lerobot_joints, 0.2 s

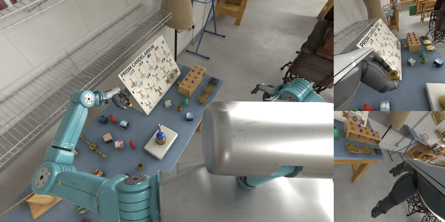R joints 37 60 -21 126 48 -86 41, 479 -316 201, 0 0 -100, 100 0 0, 96, tips 15 -12 123, 21 106 124, 4 106 125. L joints 44 67 -26 99 94 -62 14, 516 325 222, -10 -48 -87, -98 20 0, 15, tips 15 -25 124, 15 -66 125, 7 -44 63. Torso joints 281. Base. Camera 15 162 875, 56 -3 -83, -9 -100 -3
{"right_j1.pos": 37.1, "right_j2.pos": 59.8, "right_j3.pos": -21.1, "right_j4.pos": 125.9, "right_j5.pos": 48.4, "right_j6.pos": -86.1, "right_j7.pos": 40.8, "right_grip.pos": 100, "right_thumb_x.pos": 15.0, "right_thumb_y.pos": -12.0, "right_thumb_z.pos": 123.1, "right_index_x.pos": 21.2, "right_index_y.pos": 105.6, "right_index_z.pos": 124.3, "right_middle_x.pos": 4.0, "right_middle_y.pos": 106.3, "right_middle_z.pos": 125.3, "left_j1.pos": 43.6, "left_j2.pos": 67.0, "left_j3.pos": -26.1, "left_j4.pos": 98.5, "left_j5.pos": 94.0, "left_j6.pos": -62.2, "left_j7.pos": 13.8, "left_grip.pos": 15, "left_thumb_x.pos": 15.2, "left_thumb_y.pos": -25.4, "left_thumb_z.pos": 124.1, "left_index_x.pos": 15.2, "left_index_y.pos": -65.8, "left_index_z.pos": 125.2, "left_middle_x.pos": 6.6, "left_middle_y.pos": -44.4, "left_middle_z.pos": 63.2, "t1.pos": 281.4, "forward.pos": 0.0, "left.pos": 0.0, "turn_left.pos": 0.0}

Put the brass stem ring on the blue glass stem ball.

{"right_j1.pos": 37.1, "right_j2.pos": 59.8, "right_j3.pos": -21.1, "right_j4.pos": 125.9, "right_j5.pos": 48.4, "right_j6.pos": -86.1, "right_j7.pos": 40.8, "right_grip.pos": 100, "right_thumb_x.pos": 15.0, "right_thumb_y.pos": -12.0, "right_thumb_z.pos": 123.1, "right_index_x.pos": 21.2, "right_index_y.pos": 105.6, "right_index_z.pos": 124.3, "right_middle_x.pos": 4.0, "right_middle_y.pos": 106.3, "right_middle_z.pos": 125.3, "left_j1.pos": 45.4, "left_j2.pos": 66.2, "left_j3.pos": -25.5, "left_j4.pos": 102.4, "left_j5.pos": 98.8, "left_j6.pos": -67.4, "left_j7.pos": 9.7, "left_grip.pos": 1, "left_thumb_x.pos": 17.2, "left_thumb_y.pos": -46.8, "left_thumb_z.pos": 118.2, "left_index_x.pos": 18.3, "left_index_y.pos": -45.9, "left_index_z.pos": 119.1, "left_middle_x.pos": 6.6, "left_middle_y.pos": -44.5, "left_middle_z.pos": 63.2, "t1.pos": 281.4, "forward.pos": 0.1, "left.pos": -0.1, "turn_left.pos": 0.0}
